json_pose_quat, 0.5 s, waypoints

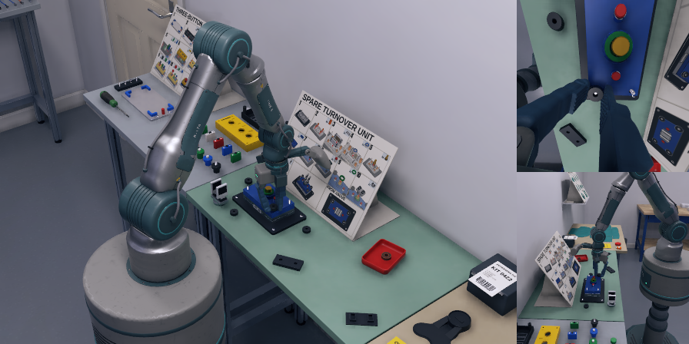R 474 5 927, 0 0 -100, 88 -47 0, 23. Base. Camera -745 -1081 2218, 59 56 -58, 68 -74 -2
{"arm": {"position": [0.474, 0.005, 0.927], "rotation": [0.001, 0.858, 0.514, -0.001], "gripper": 0.023}, "base": [0.000, 0.000, 0.000]}

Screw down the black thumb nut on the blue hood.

{"arm": {"position": [0.478, 0.011, 0.931], "rotation": [0.000, 0.645, 0.764, -0.001], "gripper": 0.038}}
